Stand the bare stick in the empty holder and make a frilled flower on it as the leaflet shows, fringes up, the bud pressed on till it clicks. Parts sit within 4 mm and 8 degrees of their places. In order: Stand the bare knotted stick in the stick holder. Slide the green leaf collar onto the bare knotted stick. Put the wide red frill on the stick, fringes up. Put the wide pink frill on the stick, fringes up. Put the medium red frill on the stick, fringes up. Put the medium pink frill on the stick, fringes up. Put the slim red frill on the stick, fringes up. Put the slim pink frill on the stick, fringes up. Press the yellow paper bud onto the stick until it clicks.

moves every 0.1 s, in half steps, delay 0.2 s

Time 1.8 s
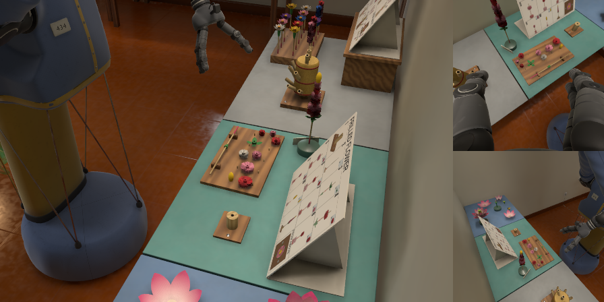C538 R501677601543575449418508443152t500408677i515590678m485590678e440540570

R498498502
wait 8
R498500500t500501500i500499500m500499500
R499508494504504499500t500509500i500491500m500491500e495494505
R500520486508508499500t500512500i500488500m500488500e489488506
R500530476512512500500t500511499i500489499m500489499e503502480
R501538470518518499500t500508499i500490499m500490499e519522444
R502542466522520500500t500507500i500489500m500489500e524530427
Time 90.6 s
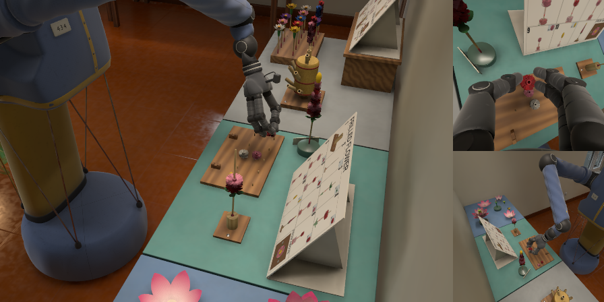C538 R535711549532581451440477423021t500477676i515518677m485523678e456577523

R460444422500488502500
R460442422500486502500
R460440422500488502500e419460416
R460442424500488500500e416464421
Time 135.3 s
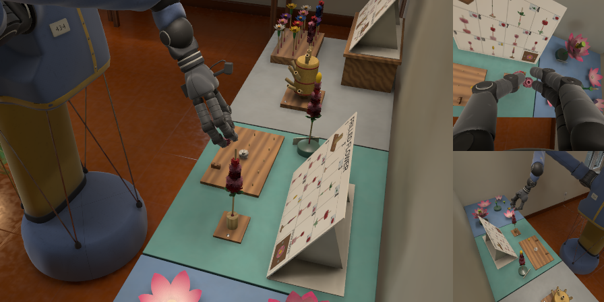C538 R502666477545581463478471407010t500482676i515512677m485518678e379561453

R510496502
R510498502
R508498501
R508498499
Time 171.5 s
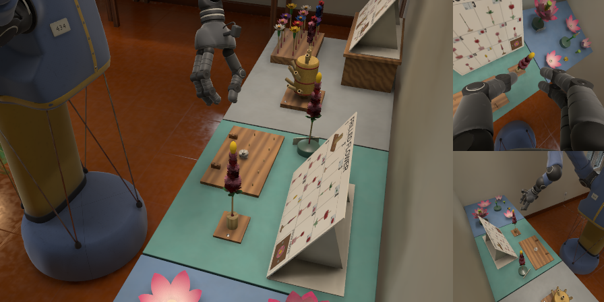C538 R498652499513581443424472442042t500467677i515532678m485531678e405528503

hold
hold
hold
hold
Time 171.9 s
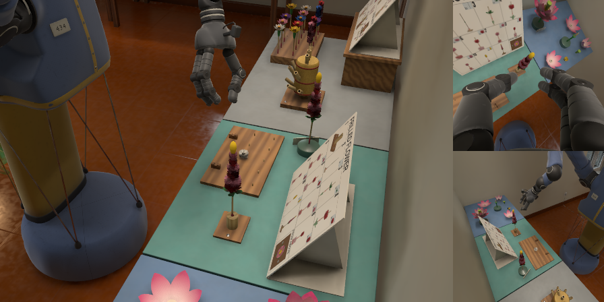C538 R498652499513581443424472442042t500467677i515532678m485531678e405528503

done
